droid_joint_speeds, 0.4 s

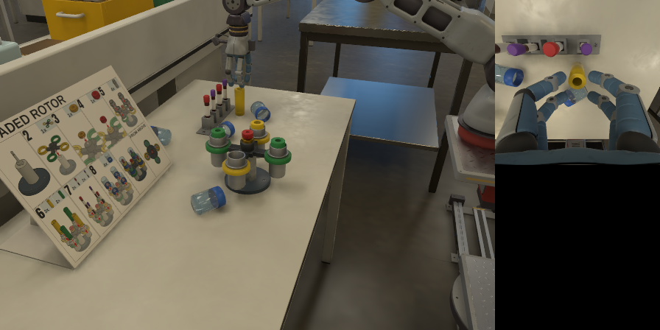R joints 5 59 49 0 72 85, 1042 -66 122, 0 0 -100, -1 -100 0, 32, tips 19 -24 146, 18 24 147, -18 24 147, -18 -24 147. Torso joints 385. Base. Camera 615 1180 601, 26 -81 -52, -95 -30 0

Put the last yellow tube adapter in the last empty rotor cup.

[0.00, 0.02, 0.08, 0.00, -0.10, -0.02, 0.78, 0.000, 0.007, 0.000, 0.000, -0.008, 0.000, 0.000, -0.010, 0.001, 0.000, 0.007, 0.000, 0.000, 0.000, 0.000, 0.000]
